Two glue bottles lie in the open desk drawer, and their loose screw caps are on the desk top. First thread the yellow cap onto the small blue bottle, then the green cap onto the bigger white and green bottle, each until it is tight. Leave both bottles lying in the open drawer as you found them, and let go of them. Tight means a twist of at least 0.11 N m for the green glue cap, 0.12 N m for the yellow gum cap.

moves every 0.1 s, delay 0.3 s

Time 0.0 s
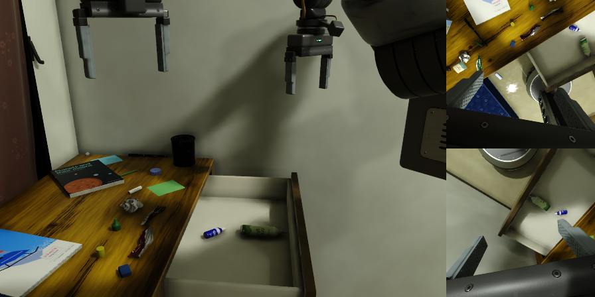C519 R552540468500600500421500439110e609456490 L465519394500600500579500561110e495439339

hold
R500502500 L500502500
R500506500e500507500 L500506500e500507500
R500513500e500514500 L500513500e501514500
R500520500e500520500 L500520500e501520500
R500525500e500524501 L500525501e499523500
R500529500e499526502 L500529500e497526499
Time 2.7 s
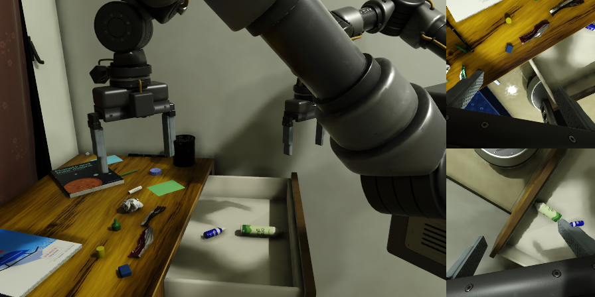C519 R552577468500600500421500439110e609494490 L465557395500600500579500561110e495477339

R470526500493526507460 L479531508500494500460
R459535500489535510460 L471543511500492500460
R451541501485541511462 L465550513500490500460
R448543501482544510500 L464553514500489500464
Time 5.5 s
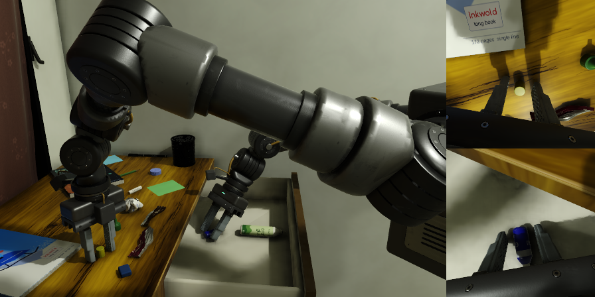C519 R489635463449579466444500583042e586563484 L439609405499600500561501579036e473508360

R500500500500500500460 L500500500500500500464
R500500500500500500460
R500500500500500500460
R500500500500500500465
hold
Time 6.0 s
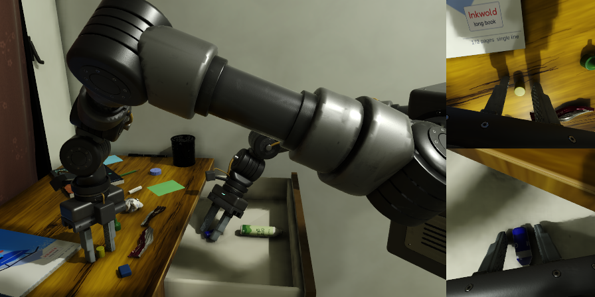C519 R489636463449579466445500583042e586563483 L439609405499600500561501579033e473508360

hold
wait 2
R501495500 L500492500
R502489500 L501484500
R505477500 L503472502502500500500
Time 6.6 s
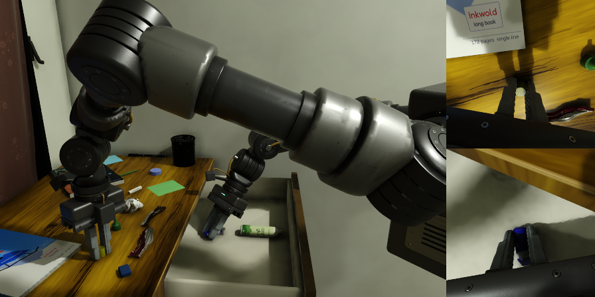C519 R489636463449579466445500583020e585563483 L439609405499600500561501579015e473508360

R507466499500501500500 L508464505504501501500
R507457499498505499500 L518461515509504502500
R507457499494512497500 L530466524514507503500
R503463501489524495500 L540472534519509505500
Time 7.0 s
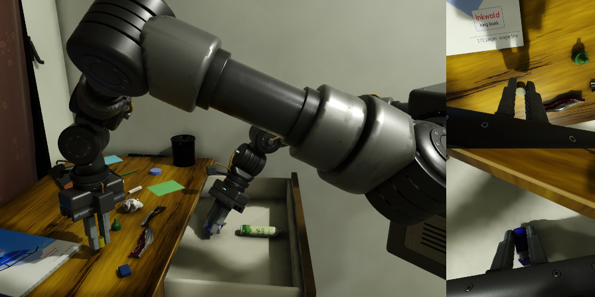C519 R490630463448579466445500583020e587561486 L439602405499600502561499579015e474505359

R499469502484535494500 L547474540522510507500
R497475503480542494500 L550475542524510508500
R496477503477545495500 L550475542524511508500
R496478503475546496500 L550474542524511509500
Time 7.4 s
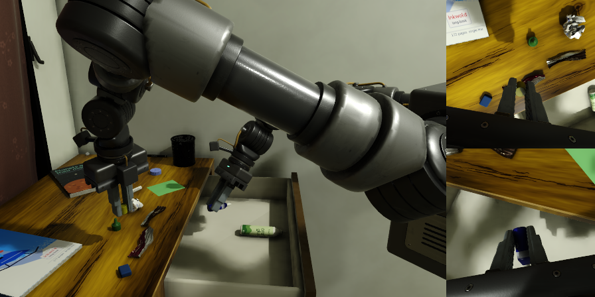C519 R492614463445578471466511594020e591553493 L452589416494597522569488571015e477499347

R496478503473546498500 L550474542524510510500
R496477503472546500500 L549475541523509511500
R496477503471545501500 L547477540522508510500
R496477503471544503500 L536485537518506508500
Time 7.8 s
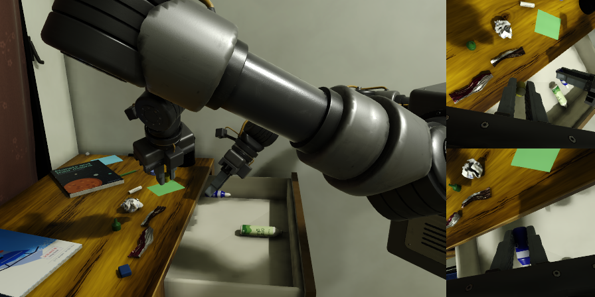C519 R491604464435575484527542587020e594557495 L472579432488584553581477555015e478500337

R496478503470544505500 L524494532513504506500
R496478504469543507500 L511502523507502504500
R496478504469540508500 L504506514
R497479502471536509500 L500505506
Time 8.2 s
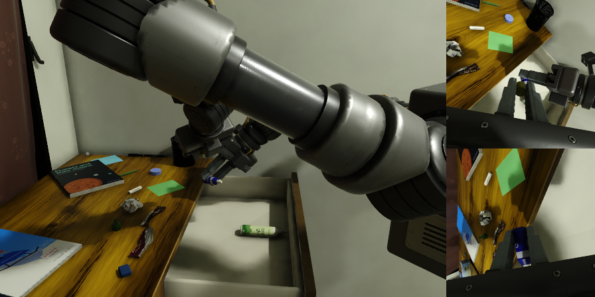C519 R489595465427569498564569533020e594562494 L488571448484564575588475540015e478499342

R497482502475531509500
R498488501483521506500
R499494501491511503500
hold
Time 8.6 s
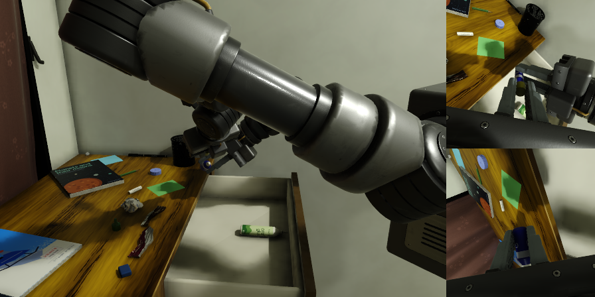C519 R488587467422562511556576468020e592567490 L490572453484561577589476538015e477500349

R500499500499501501500
hold
hold
hold
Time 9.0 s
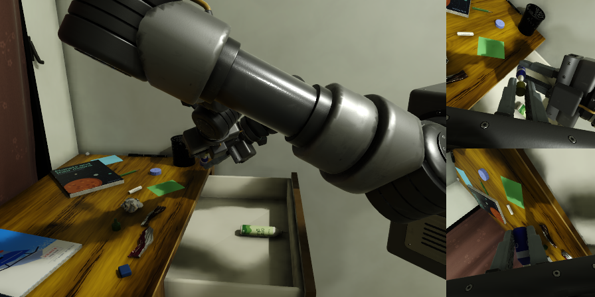C519 R487584467422560516547573451020e590570487 L490572453484561577589476538015e477500349

L500502504500501499500
L500505507
L499507509
L499507509500501500500
L499506509
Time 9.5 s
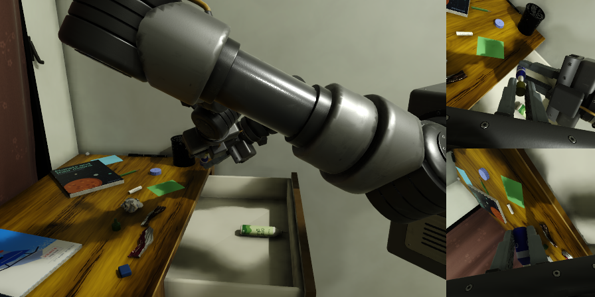C519 R487584467422560516547574451020e590570487 L490573454485561578589475537015e476500349

L499505508
L499504506
L499503504500502502500
L500502502498511513500
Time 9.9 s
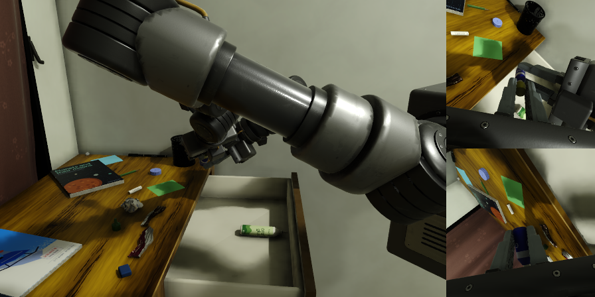C519 R487584467422560515547574451020e590570487 L489576457485561578590475537015e476502353

L500501501495521526500
L501500501493529537500e500500502
L501500501492533542500
L501500501492535544500
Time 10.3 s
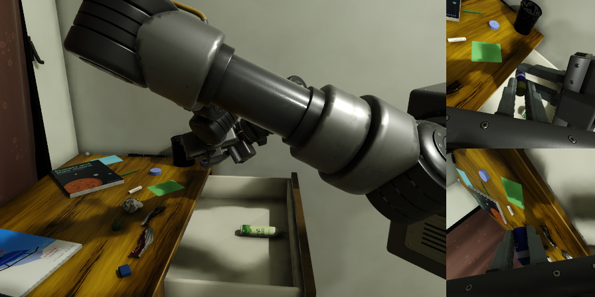C519 R487585468422560516547573451020e590570487 L489577458486561578595486528015e475503355

L500501500492535545500
L500501500492535545500
L500500501491535545500
L500500501491535545500
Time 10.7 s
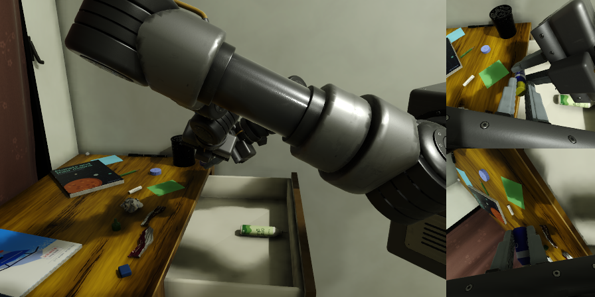C519 R487584468422560516547573451020e590570487 L489577459486561578589543483015e475502355

L500500501492535544500
L500500500492535544500e499503499
L500500500492535545500
L500500500492535545500
